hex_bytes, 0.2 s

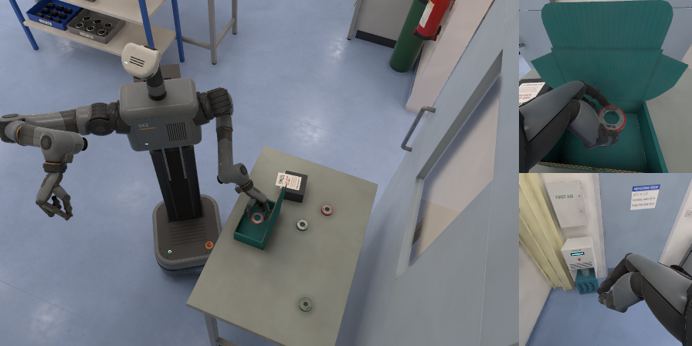R -534 1133 585, 45 77 -44, -71 1 -71, 0, tips 15 37 123, 24 48 124, 6 44 69, -13 41 61. L 72 1612 854, -6 83 -55, -100 -8 -1, 30, tips 17 -15 124, 26 -78 125, 6 -45 64, -14 -43 56. Base. Camera 1712, 4 83 56, 100 -5 0

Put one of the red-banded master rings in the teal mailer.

800800800800800800FFF8008008008008008008008008008008008008DC81B89D7F68457EDD75800800800800800800800800800800800800800800800
